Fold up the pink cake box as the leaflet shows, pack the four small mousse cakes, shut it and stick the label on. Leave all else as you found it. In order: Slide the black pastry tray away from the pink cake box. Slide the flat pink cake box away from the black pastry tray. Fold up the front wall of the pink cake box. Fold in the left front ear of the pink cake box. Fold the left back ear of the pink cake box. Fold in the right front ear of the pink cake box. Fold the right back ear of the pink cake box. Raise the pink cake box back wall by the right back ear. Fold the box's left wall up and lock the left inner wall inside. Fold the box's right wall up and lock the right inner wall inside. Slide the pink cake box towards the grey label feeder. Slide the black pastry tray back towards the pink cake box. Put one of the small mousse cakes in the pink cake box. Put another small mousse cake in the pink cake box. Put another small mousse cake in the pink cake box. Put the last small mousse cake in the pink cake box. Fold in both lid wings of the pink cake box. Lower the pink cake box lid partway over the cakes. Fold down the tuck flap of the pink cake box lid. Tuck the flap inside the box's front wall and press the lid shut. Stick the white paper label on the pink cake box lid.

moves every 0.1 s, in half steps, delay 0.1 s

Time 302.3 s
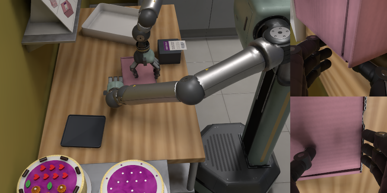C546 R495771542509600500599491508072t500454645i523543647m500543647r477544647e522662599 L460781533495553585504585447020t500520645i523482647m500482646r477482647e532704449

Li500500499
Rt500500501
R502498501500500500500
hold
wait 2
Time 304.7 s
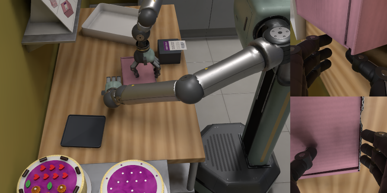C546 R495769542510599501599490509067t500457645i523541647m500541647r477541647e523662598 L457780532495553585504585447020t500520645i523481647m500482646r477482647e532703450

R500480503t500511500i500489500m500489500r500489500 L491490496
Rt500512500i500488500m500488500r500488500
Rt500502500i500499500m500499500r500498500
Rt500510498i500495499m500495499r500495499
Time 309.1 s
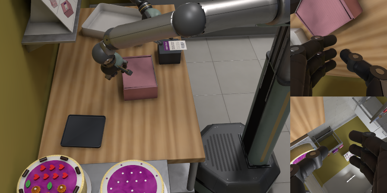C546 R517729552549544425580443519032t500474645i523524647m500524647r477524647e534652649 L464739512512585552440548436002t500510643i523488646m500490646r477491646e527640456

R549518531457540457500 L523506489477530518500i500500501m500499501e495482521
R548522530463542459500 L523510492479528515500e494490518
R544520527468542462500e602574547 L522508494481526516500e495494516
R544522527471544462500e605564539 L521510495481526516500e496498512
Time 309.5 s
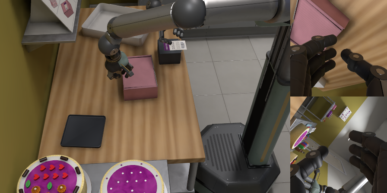C546 R527732559531505405564425516032t500474645i523524647m500524647r477524647e555674666 L468741510510593535421528446006t500513645i523488647m500489647r477489646e527635459

R543522526474546461500e607556530 L519508494482526514500e497500510
R544524527477548461500 L519508494482526514500e497500510
R543524529480550463500 L521508495481526516500e498502506
R545526533482554460500 L524510495480528518500e499506502
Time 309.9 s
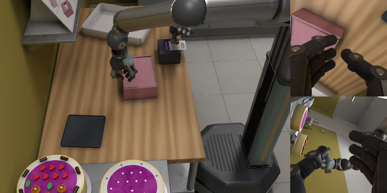C546 R535736566495484401546412512032t500474645i523524647m500524647r477524647e578685673 L472743509504598520409512460006t500513645i523488647m500489647r477489646e527634459

R546528536483558458500 L524512495479530519500e498502506
R546532536488560459500 L523512492477532518500e497508508
R545532537491560459500 L523512492477534518500e497506508
R542532538495560459500 L519510494482526514500
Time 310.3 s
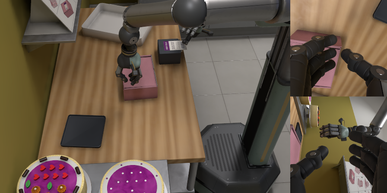C546 R544743574450483415521403507032t500474645i523524647m500524647r477524647e600690676 L477746508493600504402494482006t500513645i523488647m500489647r477489646e527635459

R540532537498558462500 L511504498491512509500
R537532534503556465500 L504500498
R533534533506554467500e551520480
R531532532507550470500e546524477 L502498497500500500500
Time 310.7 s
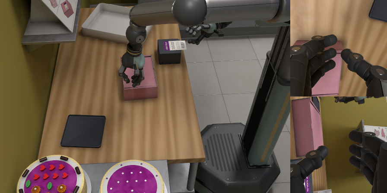C546 R551750584417502444496400503032t500474645i523524647m500524647r477524647e615692674 L478747507487599499401487491006t500513645i523488647m500489647r477489646e527634460

R529530531510546473500
R526530529510542475500
R524528528511538478500e562520466
R523526526512536479500e571516460
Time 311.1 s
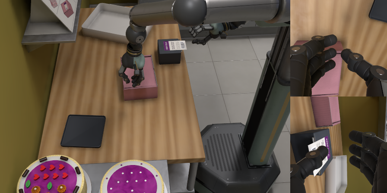C546 R555756592406520471479402501032t500474645i523524647m500524647r477524647e625696669 L478747507487599499401487491006t500513645i523488647m500489647r477489646e527634460

R520524527513532482500e567514459
R515518521511524488500e549512466 L501500498
hold
R503500500501504498500
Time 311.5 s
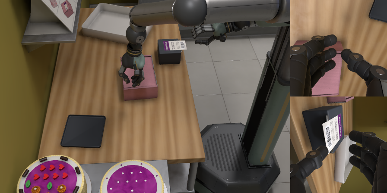C546 R559762598406534496466406499032t500474645i523524647m500524647r477524647e639699661 L478747507487599499401487491006t500513645i523488647m500489647r477489646e527634460

hold
hold
hold
hold
R502498497 L502498497
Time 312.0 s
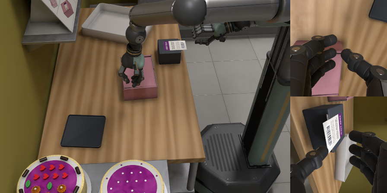C546 R559762598406534497466406499032t500474645i523524647m500524647r477524647e640700660 L478747507488599499401487491006t500513645i523488647m500489647r477489646e527634460

L502498497
hold
hold
R493522503500498507500e507510487
R486544505499498514500e513520472
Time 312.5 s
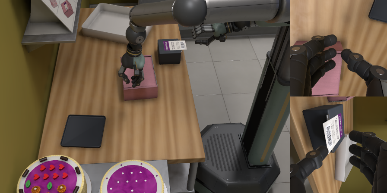C546 R559762598406534497466406499032t500474645i523524647m500524647r477524647e640700660 L478747507488599499401487491006t500513645i523488647m500489647r477489646e527634460

R484546505499498514500e508526469
R482536504500498510500e498524476
R479522502501500506500e489518487
R476508500
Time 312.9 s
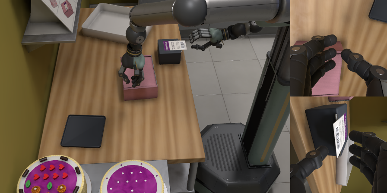C546 R555771599403525495475403499032t500474645i523524647m500524647r477524647e641705654 L478747507487599499401487491006t500513645i523488647m500489647r477489646e527634460

R477502498
R477502498
R477502498
R478502499
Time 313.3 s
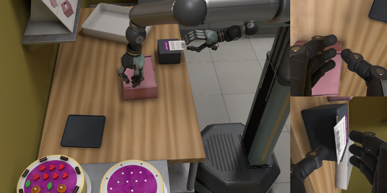C546 R550772599403524496476403499032t500474645i523524647m500524647r477524647e638707653 L478747507488599499401487491006t500513645i523488647m500489647r477489646e527634460

R487500498
hold
hold
R503498500
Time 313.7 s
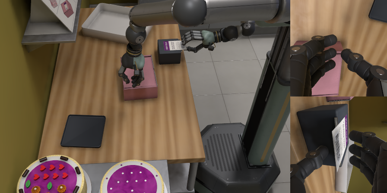C546 R546773599403524496476403499032t500474645i523524647m500524647r477524647e637708653 L478747507488599499401487491006t500513645i523488647m500489647r477489646e527634460

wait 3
R502500501
hold
hold
R501498498
hold
Rt500506501i500497501m500496501r500497501
Rt500509499m500492498
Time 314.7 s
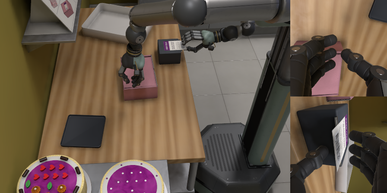C546 R546773599403525496476403499032t500474645i523524647m500524647r477524647e637708653 L478747507488599499401487491006t500513645i523488647m500489647r477489646e527634460

Rt500509499i500497501r500497501
Rt500510498i500497501m500492498r500496501
Rt500509498i500496500m500493498r500496500
Rt500509498i500495500m500494499r500495500
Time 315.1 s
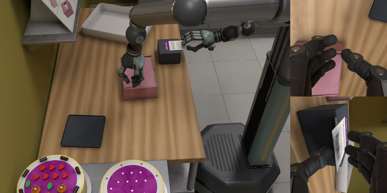C546 R546773599403525496476403499015t500483644i523521648m500516645r477521648e637708653 L478747507488599499401487491006t500513645i523488647m500489647r477489646e527634460

Rt500509498i500495500m500494498r500494499
Rt500509497i500495499m500494498r500494499
Rt500508498i500494499m500494498r500494499
Rt500508498i500494499m500494499r500495499
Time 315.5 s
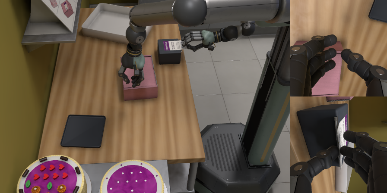C546 R546773599403524496476403499000t500493642i523516648m500509643r477515648e637708653 L478747507488599499401487491006t500513645i523488647m500489647r477489646e527634460

Rt500508498
Rt500508498m500494498
Rt500509497r500498500
R500494500t500510496i500497499r500497499
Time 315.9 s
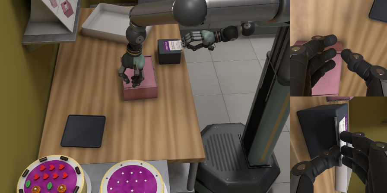C546 R546773599403524496476403499000t500496643i523511647m500510644r477511647e637708653 L478747507487599499401487491006t500513645i523488647m500489647r477489646e527634460

R500484500t500510494i500496498r500495498
R500476500
R498470499500500497500t500501498i500499500r500499500
R498466499
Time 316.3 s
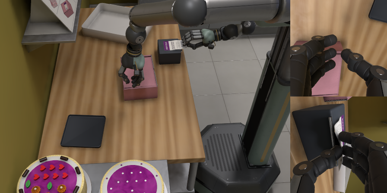C546 R546770599403525496476403499000t500498642i523508646m500511645r477509646e637707654 L478747507488599499401487491006t500513645i523488647m500489647r477489646e527634460

R496462499501500496500
R496458499501500496500m500494498
R496454499499500494500
R498452499501500496500
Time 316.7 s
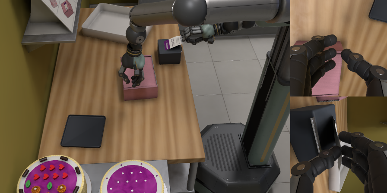C546 R545763599404528496472404499000t500496642i523509647m500510644r477509647e637703659 L478747507487599499401487491006t500513645i523488647m500489647r477489646e527634460

R502446497501500496500
R511442495501500496500
R519440494501500496500e498476523
R518452496501500496500e498482516
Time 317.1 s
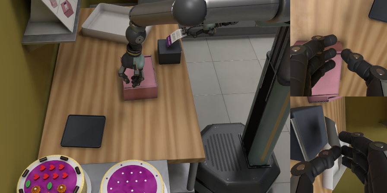C546 R545751599405532496468405499000t500495642i523509647m500510644r477509647e637698663 L478747507488599499401487491006t500513645i523488647m500489647r477489646e527634460

R510476497
R504494498500500500500
hold
hold
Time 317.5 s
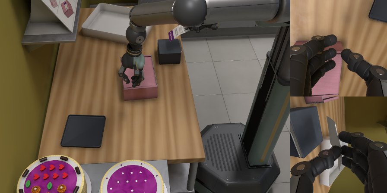C546 R547745598406534496466406498000t500495642i523509647m500510644r477509647e637695665 L478747507488599499401487491006t500513645i523488647m500489647r477489646e527634460

R463500473
R424500448500498497500
R410498437
R413498437500498497500
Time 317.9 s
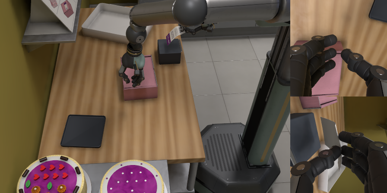C546 R539745593406535495465406498000t500495642i523509647m500510644r477509647e635702660 L478747507487599499401487491006t500513645i523488647m500489647r477489646e527634460

R413500437501498496500
R413500439501498496500
R413498439500496497500e433554439
R415498441500496497500e427546440
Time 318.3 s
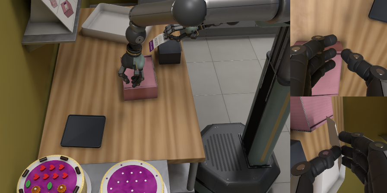C546 R522746581407537495463407498000t500495642i523509647m500510644r477509647e625717646 L478747507488599499401487491006t500513645i523488647m500489647r477489646e527634460

R415500441e428540436
R413498439500498497500e426534432
R414498438501498496500e425526433
R419500441
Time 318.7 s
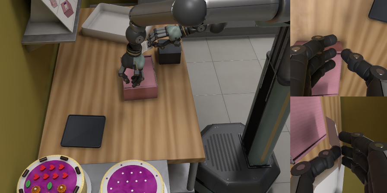C546 R500746567408539493461408497000t500495642i523509647m500510644r477509647e610727631 L478747507487599499401487491006t500513645i523488647m500489647r477489646e527634460

R443512456500498497500
R474526474
R507532490
R529534501 L504498505
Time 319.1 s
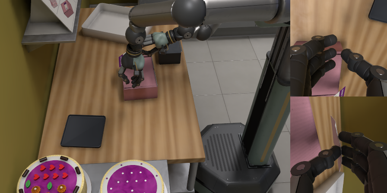C546 R487748557409541493459409496000t500495642i523509647m500510644r477509647e599729621 L478747507488599499401488491006t500513645i523488647m500489647r477489646e527634460

R538536505 L502508528
R536538504 L498518550
R531540505 L495524561
R526542504 L495526561
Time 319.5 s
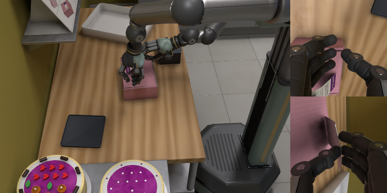C546 R493757557409541492459409497000t500495642i523509647m500510644r477509647e604729622 L478749512488599499401487491006t500513645i523488647m500489647r477489646e526636465

R522536501 L497526559
R517530500 L498524553
R510518500 L501514533
L500502510
